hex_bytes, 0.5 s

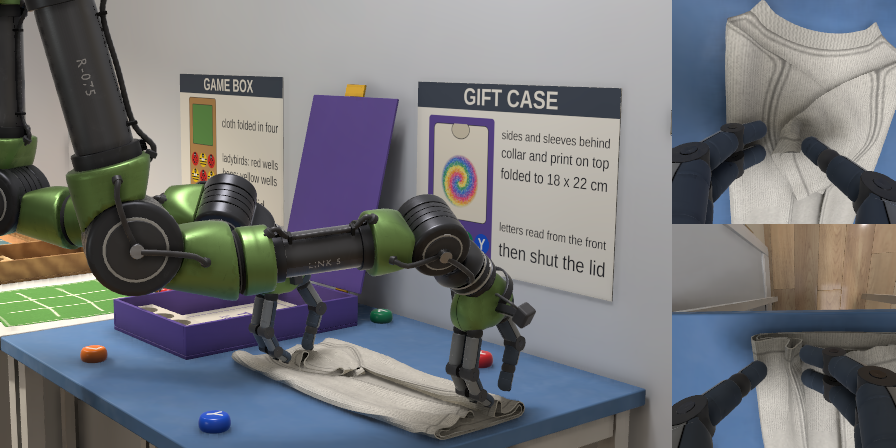R 198 412 1294, 15 98 12, -75 19 -63, 28, tips 0 -23 145, 12 22 147, -12 22 146. L -60 413 1486, 14 98 11, 78 -18 59, 30, tips 0 24 146, 12 -23 147, -12 -23 147. Base. Camera 454, 0 16 99, 100 0 0

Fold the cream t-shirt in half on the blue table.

8098248063E07DA809C688008008008008008008008008008027B481EB0E7FE7FCC2F800800800800800800800800800800800800
